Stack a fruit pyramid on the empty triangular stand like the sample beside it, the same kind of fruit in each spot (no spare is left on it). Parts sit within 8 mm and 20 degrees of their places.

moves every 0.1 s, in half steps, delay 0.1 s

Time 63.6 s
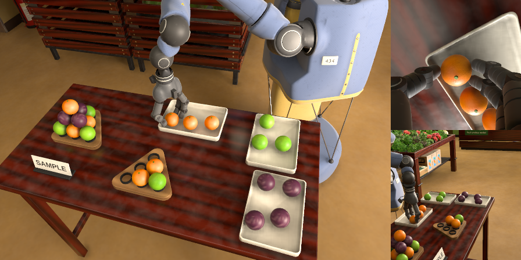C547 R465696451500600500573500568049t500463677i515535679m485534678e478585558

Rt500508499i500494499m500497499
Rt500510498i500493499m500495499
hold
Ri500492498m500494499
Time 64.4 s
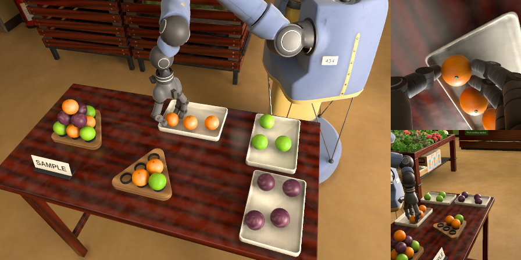C547 R465696451500600500573500568046t500465676i515533678m485533678e478585558

R500470500
R498450494
R492428477
R482420455500498500500e527460450
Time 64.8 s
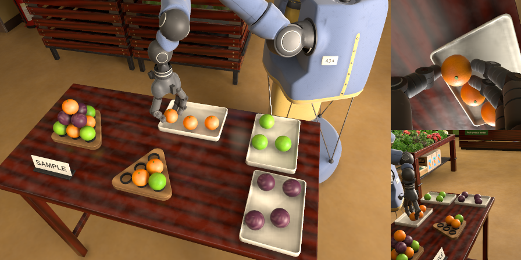C547 R465689450500600500573500568046t500465676i515533678m485533678e480583558

R471432432500496500500
R462452412500492500500
R456472401500488500500
R455482399501486502500
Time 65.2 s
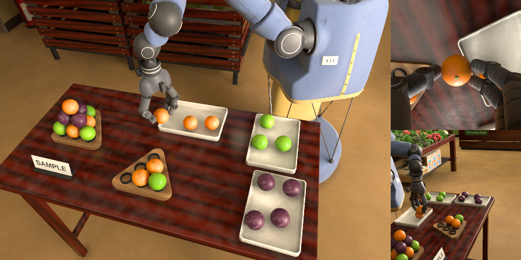C547 R458677434501600500570499571046t500465676i515533678m485533678e485575544

R457486403499486503500
R457486405497484503500e504512392
R459486409496484501500e504520392
R459490410498486501500
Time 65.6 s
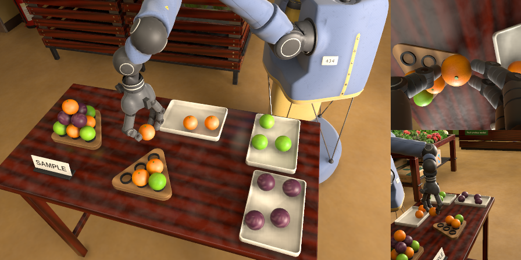C547 R448674412500600501561499579046t500465676i515533678m485533678e488573520

R465498425498490501500
R473506444499494503500
R485506471
R497500491
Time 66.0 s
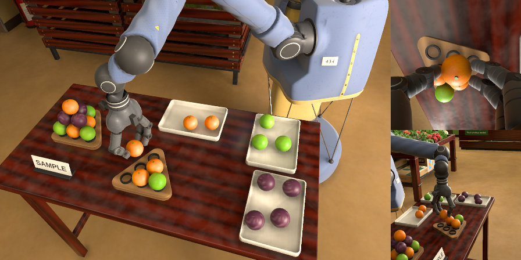C547 R441675397501600501556499583046t500465676i515533678m485533678e492576499

hold
hold
R501516504498500501500
R501538504
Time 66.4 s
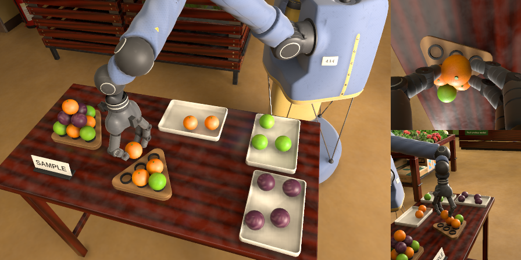C547 R441676396500600500556500583046t500465676i515533678m485533678e492577498

R503548503
R504546501
R504538501
R504532501
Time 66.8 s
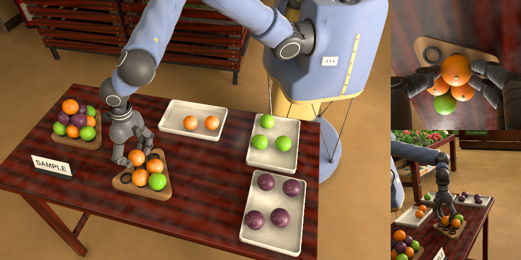C547 R442686396500600500556500583046t500465676i515533678m485533678e487581500

R503522501
R503514501
R503504501
hold
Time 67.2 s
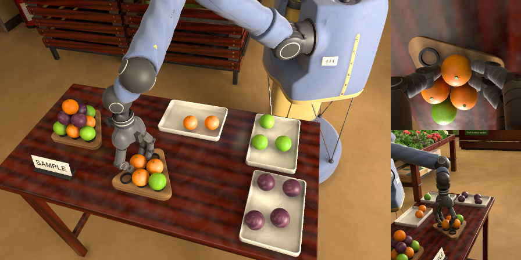C547 R442691396500600500556500583046t500465676i515533678m485533678e484584500

R503496503
hold
Rt500506499i500495499m500496499
R501498502t500502500i500498500m500499500
Rt500499500i500501500m500501500
